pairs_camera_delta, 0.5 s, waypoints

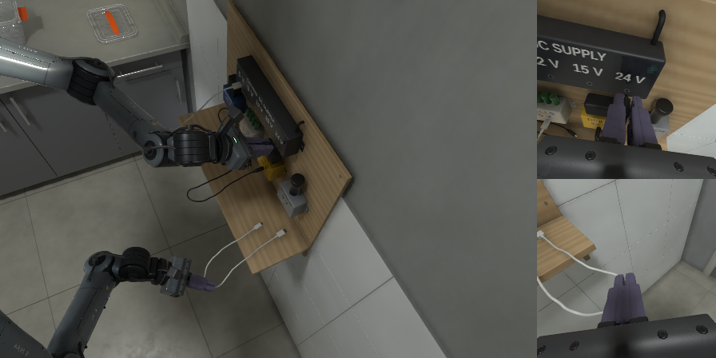R -164 294 1025, 82 38 42, -13 85 -51, 2. L -9 -78 914, 73 -7 68, 46 79 -41, 10. Base. Camera 1055, 10 -50 -86

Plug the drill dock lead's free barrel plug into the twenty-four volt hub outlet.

R: position x=+0 y=+0 z=+0 grip=-2 | L: position x=+15 y=-6 z=+4 rotation rx=+0.0 ry=+0.1 rz=+0.0 grip=-10
